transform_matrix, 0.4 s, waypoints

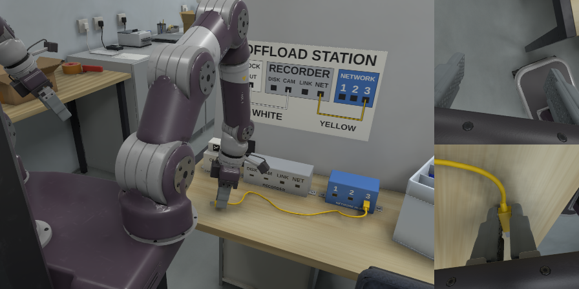R 370 -209 30, -8 16 -98, -95 -32 2, 14. L 311 228 272, 40 -18 -90, -51 -86 -5, 94. Base. Camera -370 -427 588, 86 27 -44, 30 -95 0
right matrix: 0.313 -0.947 -0.075 0.370 -0.933 -0.321 0.161 -0.209 -0.177 0.020 -0.984 0.030; gripper: 0.014
left matrix: 0.765 -0.507 0.396 0.311 -0.478 -0.860 -0.178 0.228 0.431 -0.053 -0.901 0.272; gripper: 0.094
base: 0.000 0.000 0.000

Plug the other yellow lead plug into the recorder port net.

right matrix: -0.270 -0.963 0.004 0.388 -0.960 0.270 0.081 -0.248 -0.079 0.018 -0.997 0.053; gripper: 0.000
left matrix: 0.765 -0.507 0.397 0.311 -0.478 -0.860 -0.179 0.228 0.432 -0.053 -0.900 0.272
